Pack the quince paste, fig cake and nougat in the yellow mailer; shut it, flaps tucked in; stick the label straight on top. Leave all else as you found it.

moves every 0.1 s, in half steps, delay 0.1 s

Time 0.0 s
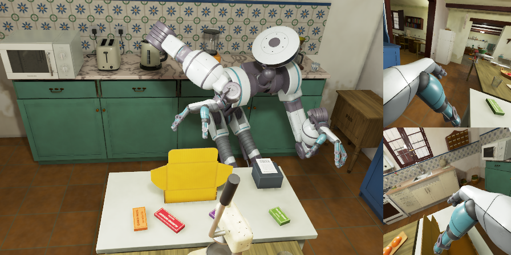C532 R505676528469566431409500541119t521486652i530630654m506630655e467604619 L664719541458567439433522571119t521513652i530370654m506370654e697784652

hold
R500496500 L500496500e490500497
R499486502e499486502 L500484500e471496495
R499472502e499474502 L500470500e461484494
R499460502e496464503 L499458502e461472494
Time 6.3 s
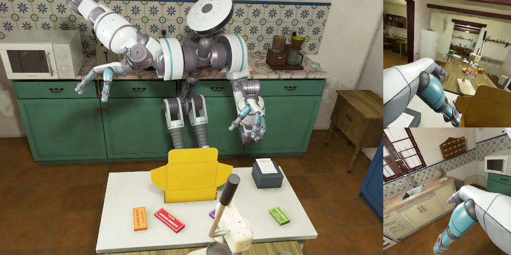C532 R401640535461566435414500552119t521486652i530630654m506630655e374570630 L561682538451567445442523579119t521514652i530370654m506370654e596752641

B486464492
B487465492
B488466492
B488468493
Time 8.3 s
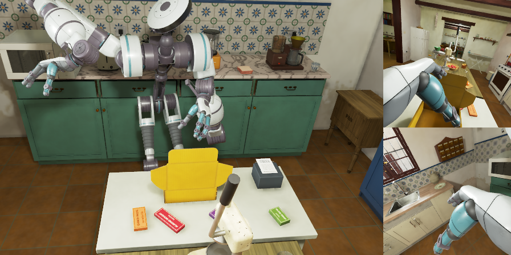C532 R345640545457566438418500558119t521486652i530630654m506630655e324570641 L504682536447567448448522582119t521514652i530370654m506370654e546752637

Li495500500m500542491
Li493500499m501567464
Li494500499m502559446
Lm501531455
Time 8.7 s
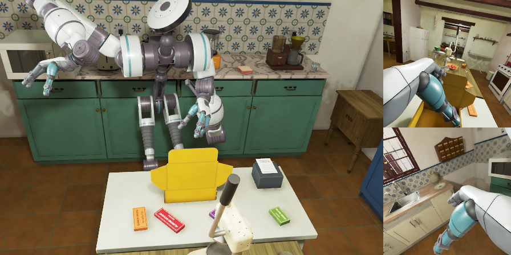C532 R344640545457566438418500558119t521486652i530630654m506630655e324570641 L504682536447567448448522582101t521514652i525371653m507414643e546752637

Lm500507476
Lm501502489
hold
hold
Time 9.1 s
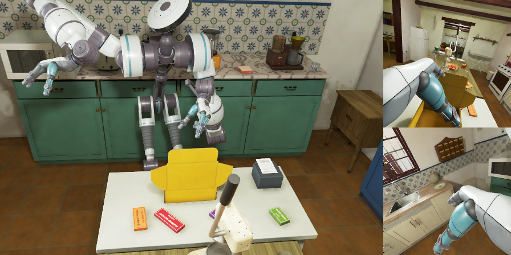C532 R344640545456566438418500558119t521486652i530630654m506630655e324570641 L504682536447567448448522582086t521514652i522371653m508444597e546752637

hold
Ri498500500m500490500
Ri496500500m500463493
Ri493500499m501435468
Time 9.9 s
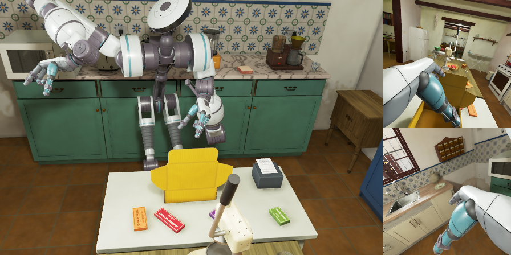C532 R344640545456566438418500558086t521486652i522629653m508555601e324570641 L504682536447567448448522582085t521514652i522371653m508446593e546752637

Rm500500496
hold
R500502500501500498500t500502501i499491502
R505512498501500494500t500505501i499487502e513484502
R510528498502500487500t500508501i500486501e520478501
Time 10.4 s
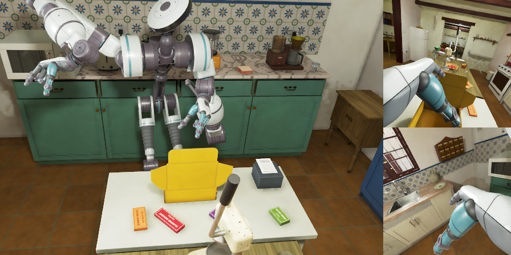C532 R345640545457566439418501558082t521487652i522624654m508555593e323570641 L504682536447567448448522582085t521514652i522371653m508446593e546752637

R521548497504500478500t500511501i500488500e498504495
R527564495507498468500t500512501i500490500e469538490
R526574493507498463500i500494500
R528576493508498461500t500505498i500496500
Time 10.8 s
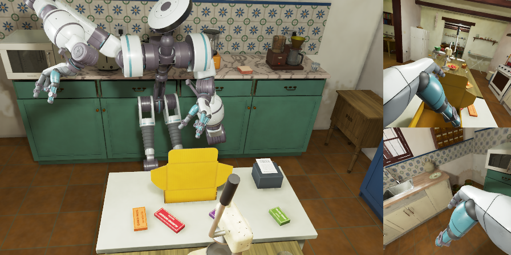C532 R350651544471575441419514557060t522501654i521609654m508555593e323571640 L504682536447567448448522582085t521514652i522371653m508446593e546752637

R536574495508500461500t500506499
R542564496507500463500t499500500
R547560499505502462500t500506500i501492500m500500498
R549558500505502462500t500502500i500499500m500500499
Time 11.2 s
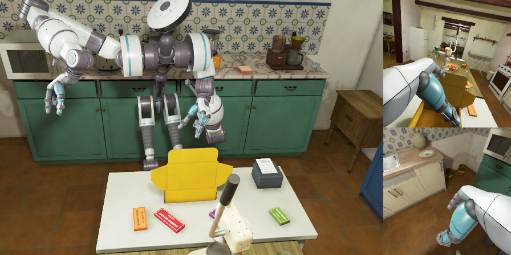C532 R359667543493583445426532558055t521505653i522606654m508555593e314584636 L504682536447567448448522582085t521514652i522371653m508446593e546752637

R549558500506502461500t500504500
R549556500506502461500t500502500m500500501
R552546499505502462500t500502500
R556536499505504462500i500501500
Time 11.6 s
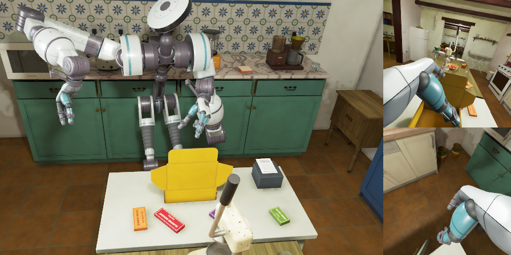C532 R371680543516584448439550561050t521509653i522605654m508555593e308597634 L504682536447567448448522582085t521514652i522371653m508446593e546752637

R558534499505504462500
R559534498505506462500
R559528498505506462500
R560522496505506462500
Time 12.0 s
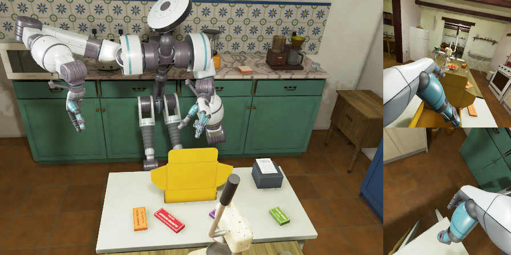C532 R385687543536578450457562566050t522510653i522605654m508555593e305607632 L504682537447567448448522582085t521514652i522371653m508446593e546752637

R558518495504508464500
R559516493504510464500
R558512491503510462500
R556506490503510462500
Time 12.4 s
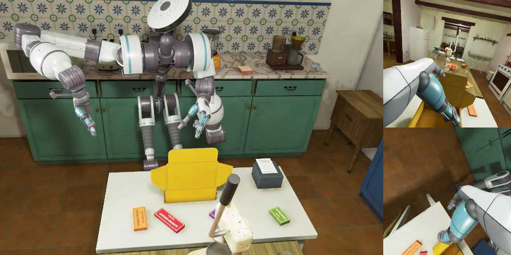C532 R398690541553568449479568570050t522510653i522606654m508555593e303615630 L504682536447567448448522582085t521514652i522371653m508446593e546752637

R553502488504510464500
R552498485504512464500
R551498483504514464500
R550494480503514466500
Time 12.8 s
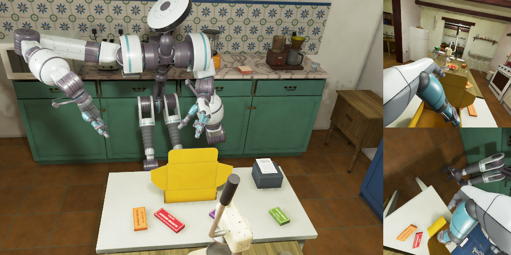C532 R411690538565554446504568573050t522510653i522606654m508555593e302621628 L504682536447567448448522582085t521514652i522371653m508446593e546752637

R545492477503514466500
R541490475503516466500
R538488472503518466500
R536488471503518466500
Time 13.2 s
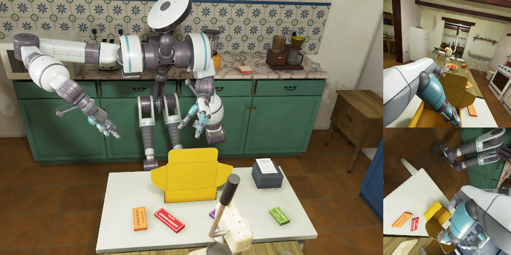C532 R421687533570538440529562573050t522510653i522606654m508555593e301626625 L504682536447567448448522582085t521514652i522371653m508446593e546752637

R532488467505520467500
R527488464504522469500
R521488461503522470500
R518490458505522471500
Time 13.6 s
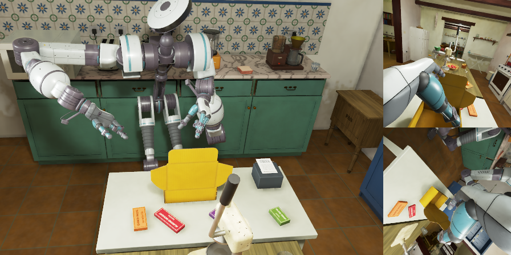C532 R428684525568524430553549569050t522510653i522606654m508555593e301632623 L504682536447567448448522582085t521514652i522371653m508446593e546752637

R515492456507524472500
R511496454507526472500
R506498452509528473500
R500502449510528476500
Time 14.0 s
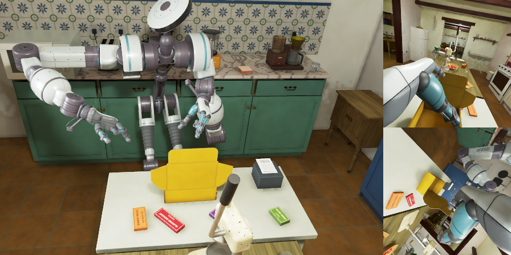C532 R430681515558515420574532560050t522510653i522606654m508555593e302637619 L504682536447567448448522582085t521514652i522371653m508446593e546752637

R496508449511528478500
R494514448511530481500
R491522449513530482500
R488526447514530485500 L501498498t500498501i500509502
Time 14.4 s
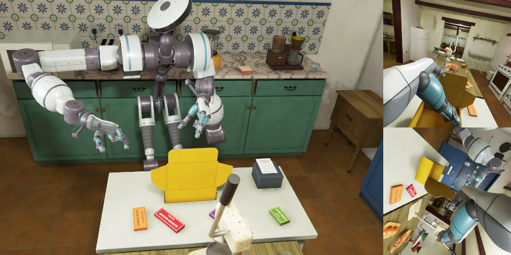C532 R429683503543515411588514544050t522510653i522606654m508555593e303643615 L504682536447567448448522582085t521514652i522371653m508446593e546752637

R487532449516532486500 L498490490496502500500t500495501i500513502e532490493
R485540453519532489500 L497478479489506499500t500492501i500514501e556480490
R484552455521530493500 L498458463479512497500t500489501i500512500e549478482
R484554455522528495500 L499444448473516496500t500488501i500510500e533476474
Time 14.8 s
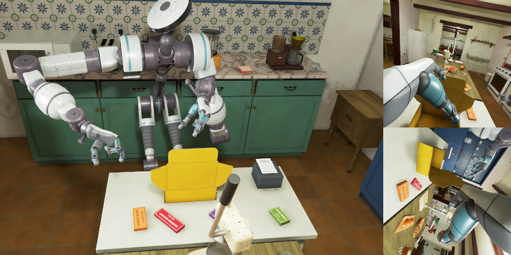C532 R425691492523524406597500524050t522510653i522606654m508555593e305650611 L503679533446565446451527583072t521509653i522385654m508446593e552750636

R484566463526528497500 L500438436472520493500
R484566468527526500500 L506438429471522490500t500495498i500505500
R487574476530522502500 L515444423472524489500t500494499
R494574481533520505500 L525454417476526486500t500492500
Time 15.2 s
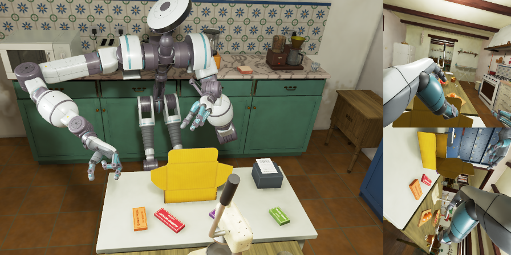C532 R421706484506541409600495505050t522510653i522606654m508555593e308657604 L503665519442558443466546582056t522497653i522394654m508446593e560743628

R500576487534516508500 L538466409482524482500t499495500i499501500
R504576491534512508500 L547480403487524480500t500499500i500502500
R509572495537508507500 L554498404492522480500t500496500i500505500m500500498
R512566499539506508500 L555514405496522480500t500498500i500500501m500500499
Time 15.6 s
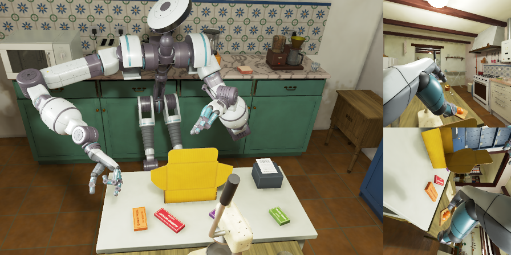C532 R421724482494563422600501493050t522510653i522606654m508555593e313662596 L511660500440561447489558580050t521491653i522396654m508446593e575729619

R518558500539500508500 L554530408501522480500i500498500e536440467
R525552499537496507500 L548546415503524479500m500500501e512452461
R530544497538494505500e542534451 L540564422507526481500e503458462
R534534494538492503500e547538449 L532578429510526480500
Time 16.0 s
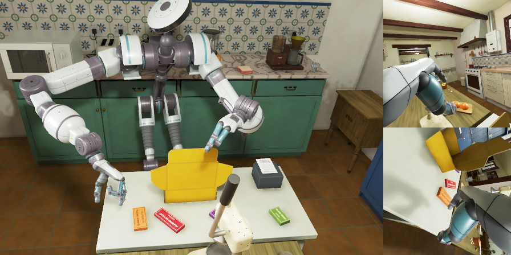C532 R425737482491581442600508495050t522510653i522606654m508555593e320666586 L522668481442570459512557581048t521489653i522395654m508446593e583716612

R537520487538488501500 L523588440512528484500
R542508478536488500500 L517594452513530486500
R545500471535488497500 L511602463517530488500
R545496466536490495500 L510606474519528489500
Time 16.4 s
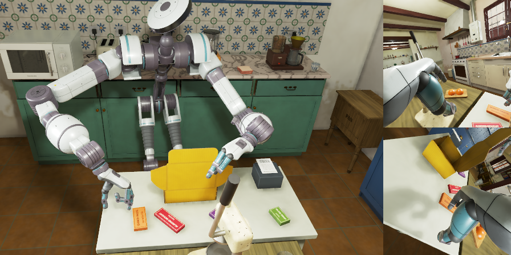C532 R433741480494594466599508506050t522510653i522606654m508555593e331673574 L527688470443580479536547581048t521489653i522395654m508446593e581708603

R543490461538492496500 L510606485520526490500
R543490463538496496500 L512606495522522491500
R542492469537500498500 L516604503524520492500
R538496476536502500500 L525604512524518492500
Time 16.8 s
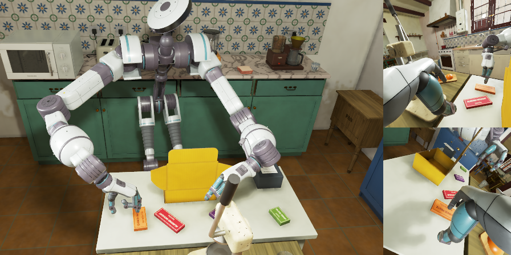C532 R443740473499600493599502513050t522510653i522606654m508555593e349677560 L530712469447585503554531579048t521489653i522395654m508446593e575702595

R537498484538502501500 L531596519527516491500
R535504493537504502500e584500456 L537594525529512490500
R533508501535504506500 L542582527527508491500
R529508505532504507500 L542570527524504492500
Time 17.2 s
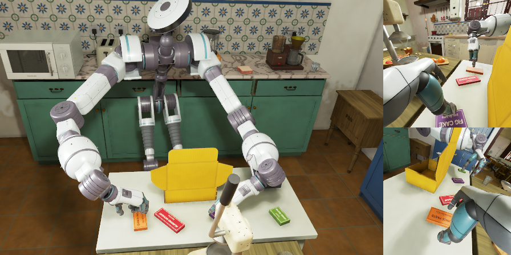C532 R451740472499598521599498511050t522510653i522606654m508555593e368679550 L538732474453584525563512577048t521489653i522395654m508446593e571697589

R522508509526502506500 L534548521520502492500
R515504505516502503500 L520526514512502495500
L507512508
R499502502502500501500
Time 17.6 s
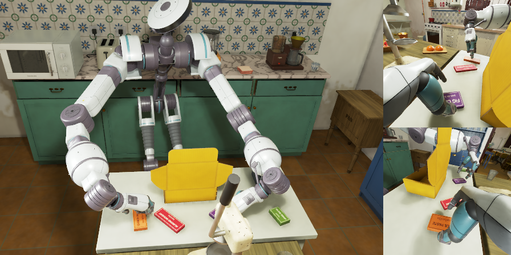C532 R455741474497593537600500509050t522510653i522606654m508555593e380680545 L544742479456582536565501576048t521489653i522395654m508446593e570694586

hold
L501498498
hold
R500502500
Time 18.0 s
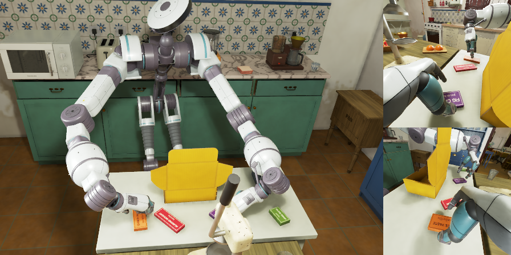C532 R455741474496593537600500510050t522510653i522606654m508555593e381680545 L544742479457583536565501576048t521489653i522395654m508446593e570694586

R503510499
R504520500t500502500i500497500
R506532501t500505500i500494500
R504538500500502500500t500505500
